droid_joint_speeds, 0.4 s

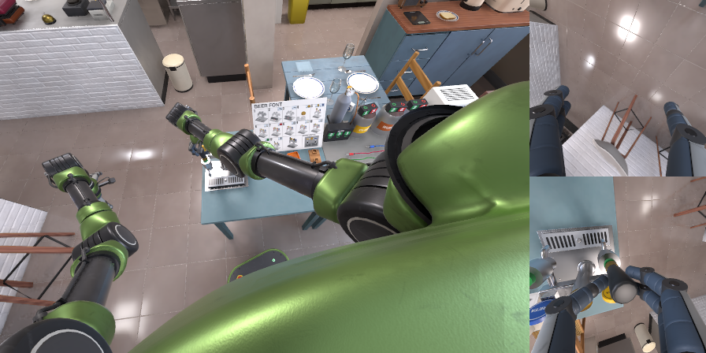R joints -21 52 29 -19 -97 -49, 688 4 1044, 9 23 -97, 32 91 25, 22, tips 0 -20 144, 12 19 146, -12 19 146. L joints 18 36 57 -13 -103 -16, 688 443 1044, 45 16 -88, -89 4 -45, 126, tips 0 75 145, 12 -74 147, -12 -74 147. Torso joints 831. Base. Head -27 63. Camera 92 -26 1816, 40 -20 -89, -45 -89 0

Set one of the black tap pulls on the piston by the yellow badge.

[0.00, -0.13, 0.25, -0.19, 0.25, -0.93, 0.72, 0.000, -0.019, 0.000, 0.000, 0.019, 0.001, 0.000, 0.021, 0.001, 0.00, -0.01, 0.02, 0.00, -0.01, 0.00, 0.00, 0.000, 0.000, 0.000, 0.000, 0.000, 0.000, 0.000, 0.000, 0.000, 0.000, 0.000, 0.000, 0.000, 0.00, 0.00]
